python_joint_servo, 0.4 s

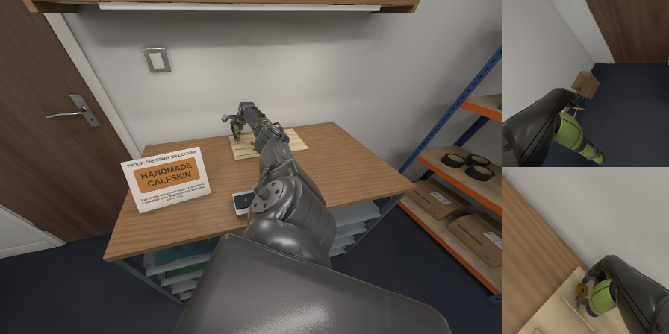R joints 44 68 -18 28 65 -51 -12, 401 -810 31, 1 -1 -100, 75 -66 1, 15, tips 15 25 124, 15 66 125, 7 44 67, -10 42 59, -22 40 53. L joints 100 81 -49 121 94 -104 39, 349 351 345, 0 0 -100, -100 0 0, 96, tips 15 12 123, 21 -106 124, 4 -106 125, -13 -107 122, -28 -104 102. Torso joints 361. Base. Head -70 42. Camera 49 -80 536, 25 -69 -67, -94 -34 0
right.servo_j([0.763, 1.194, -0.311, 0.480, 1.142, -0.894, -0.201])
right.gripper.move(0.015)
right.move_thumb(0.015, 0.025, 0.124)
right.move_index(0.015, 0.066, 0.125)
right.move_middle(0.007, 0.044, 0.067)
right.move_ring(-0.010, 0.042, 0.059)
right.move_little(-0.022, 0.040, 0.053)
left.servo_j([1.740, 1.415, -0.861, 2.114, 1.635, -1.812, 0.682])
left.gripper.move(0.096)
left.move_thumb(0.015, 0.012, 0.123)
left.move_index(0.021, -0.106, 0.124)
left.move_middle(0.004, -0.106, 0.125)
left.move_ring(-0.013, -0.107, 0.122)
left.move_little(-0.028, -0.104, 0.102)
torso.move(0.361)
base.move(0.000, 0.000, 0.000)
head.move(-1.222, 0.738)

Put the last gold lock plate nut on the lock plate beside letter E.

right.servo_j([0.764, 1.202, -0.311, 0.494, 1.139, -0.905, -0.191])
right.gripper.move(0.000)
right.move_thumb(0.016, 0.030, 0.123)
right.move_index(0.016, 0.060, 0.124)
right.move_middle(0.007, 0.044, 0.068)
right.move_ring(-0.010, 0.042, 0.060)
right.move_little(-0.022, 0.040, 0.054)
